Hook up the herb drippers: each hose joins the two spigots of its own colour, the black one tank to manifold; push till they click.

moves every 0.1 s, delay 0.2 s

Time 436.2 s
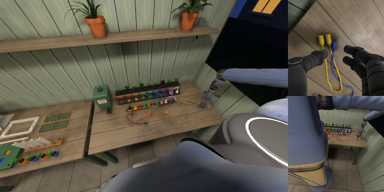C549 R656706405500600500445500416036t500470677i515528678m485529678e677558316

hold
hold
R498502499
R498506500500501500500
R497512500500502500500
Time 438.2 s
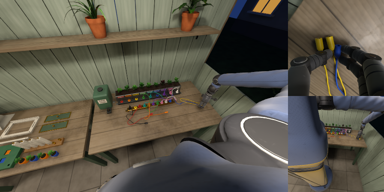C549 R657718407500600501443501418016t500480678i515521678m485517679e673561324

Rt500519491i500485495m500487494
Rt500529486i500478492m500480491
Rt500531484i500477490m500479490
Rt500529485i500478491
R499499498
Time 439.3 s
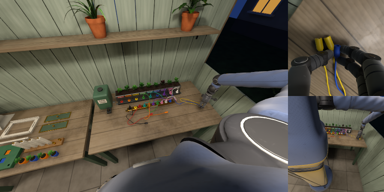C549 R657718407500600500443500418010t500483677i515517677m485512676e673561324

R489489506
R482491510500498500500t500527487i500481493m500483493
R475494514500493500500t500522490i500485495m500488495
R473497515499490500500
R476500514499492500500t500522490
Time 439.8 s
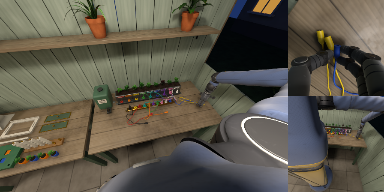C549 R649715412500600500448500415010t500482677i515517677m485512676e671561327

R481502511500495500500t500523490m500486495
R489504505t500523489i500485494
R496505501t500524488i500484493m500484493
R499503499t500526487i500482493m500482492
hold
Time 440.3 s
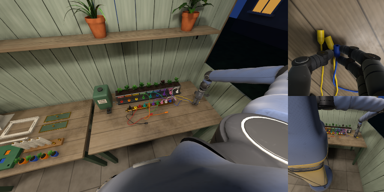C549 R641717416500600499455500411009t500483677i515516677m485513677e667564333

Rt500528486i500481493m500481492
Rt500529485i500480492m500481491
Rt500528485i500481492
R499499499t500519490i500488495m500489495
Rt500501497i500501499m500504499
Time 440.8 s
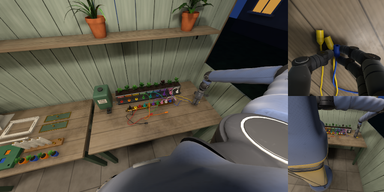C549 R641717416500600500455500411009t500483677i515516677m485512677e667564333

Rt500489500i500511501m500514501
Rt500487500i500512501m500515501
Rt500486501i500512502m500513502
Rt500494501i500505501m500506501
Rt500499500i500501500
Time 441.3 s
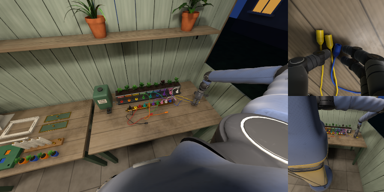C549 R641718416500600500455500411034t500471676i515527678m485527678e667564333

hold
hold
Rt500501500
hold
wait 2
R500497498
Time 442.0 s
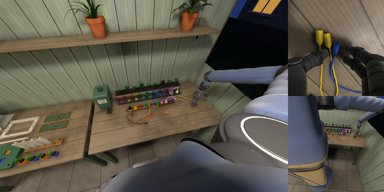C549 R641717416500600500455500411036t500470677i515529678m485528678e667564333

R500493499
R499488499
R499480499
R499474498
R499474498
R499477499
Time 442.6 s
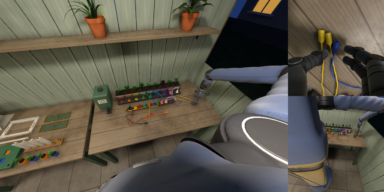C549 R641710416500600500455500411036t500470677i515529678m485528678e669562330

R499483500
R499489499t500504500i500496500m500495500
R499491498t500505500
R500490499i500496500
R500490499t500503499m500497499
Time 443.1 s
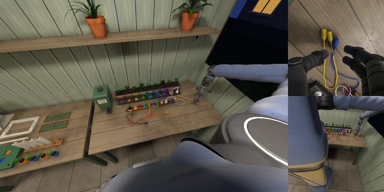C549 R641702416500600500455500411030t500473677i515526678m485525678e671560327

R499491498t500509497i500493498m500492498
R499494498t500500501i500499500m500499500
Rt500498501m500501501
hold
hold
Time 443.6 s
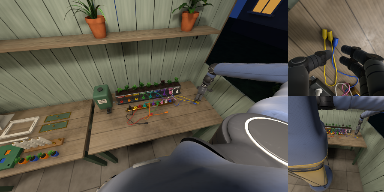C549 R641699416500600500455500411022t500477676i515522677m485521678e672559326

R500500496t500496500i500504500m500505500
R501502492t500488500i500512501m500513500
R504505486500499500500t500481500i500519500m500519500
R505508481500498500500
R506511478t500491500
